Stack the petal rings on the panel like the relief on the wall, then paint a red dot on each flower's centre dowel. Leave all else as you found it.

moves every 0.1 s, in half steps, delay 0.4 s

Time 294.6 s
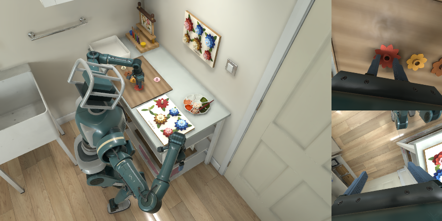C552 R521792393500600500461500592110e490758328 L457830569500600500450500586034e384767573

hold
hold
hold
hold
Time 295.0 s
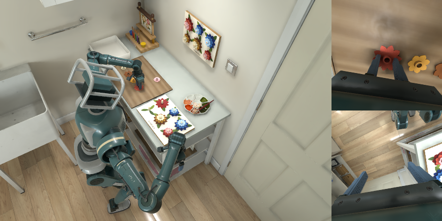C552 R521792393500600500461500592110e490758328 L457831569500600500450500586034e383767573

hold
L500500500
L500488500
L500468500
L502440498
L509420491
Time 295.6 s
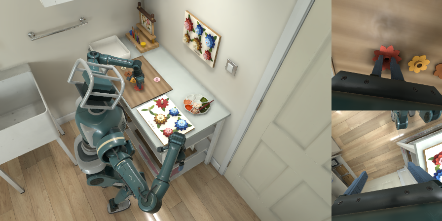C552 R521792393500600500461500592110e490758328 L457831569500600500450500586020e383767573

L526424478500498500500e529490509
L545442460500496500500e551492512
L561468443500492500500
L571488432500492500500
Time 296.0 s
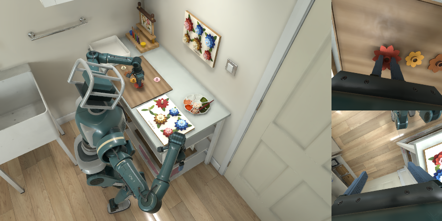C552 R521792393500600500461500592110e490758328 L458819568500600500450500586020e384766573

L576500429500492500500
L578502429500492500500
L573504432500492500500
L566504437500492500500
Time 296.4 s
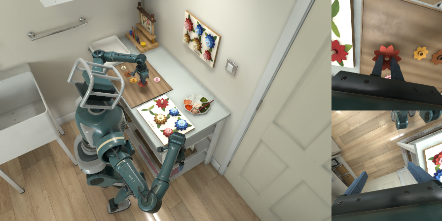C552 R521792393500600500461500592110e490758328 L469811558500600500446500584020e394765575

L549502455500494500500e559498487
L531500470500496498500
L514500486
hold
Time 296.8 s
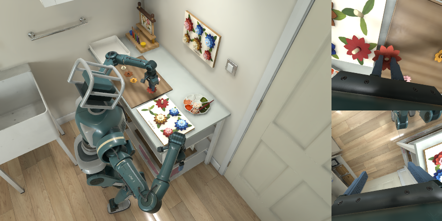C552 R521792393500600500461500592110e490758328 L487811542499600500440499580020e420768573

hold
hold
L509500491
L523502479
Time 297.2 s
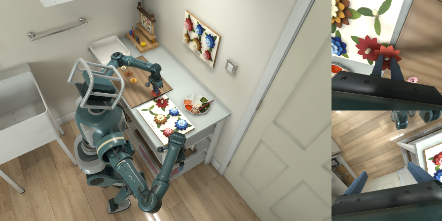C552 R521792393500600500461500592110e490758328 L491811538500600501439500579020e425767571

L540506464
L550508453
L541516458498500500500
L527526472498498500500
L514528488
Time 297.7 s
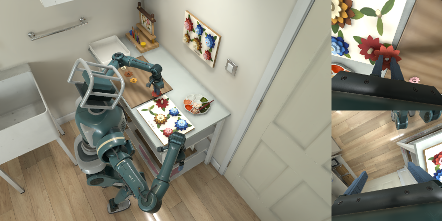C552 R521792393500600500461500592110e490758328 L494812536500600500439500579020e428767570

L505526497
L500528500
L500530500
L500528500
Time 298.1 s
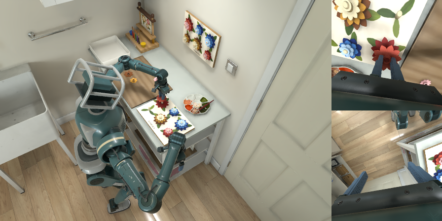C552 R521792393500600500461500592110e490758328 L502815527500600500438500579020e439769565

L498524500
L500512500
hold
hold
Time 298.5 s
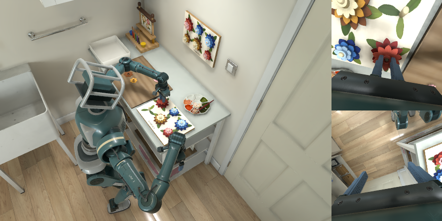C552 R521792393500600500461500592110e490758328 L503822527500600500438500579020e439773565

hold
L500498500500506500500
L500496500500512500500
L500496500500518500500
L500498500500522500500e502490500
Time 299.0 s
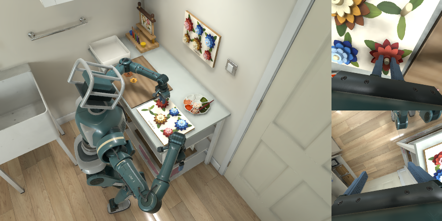C552 R521792393500600500461500592110e490758328 L503825527500600500438500579020e439774565

L500502500500518500500
L500502500500512500514
hold
L500502500500502500500
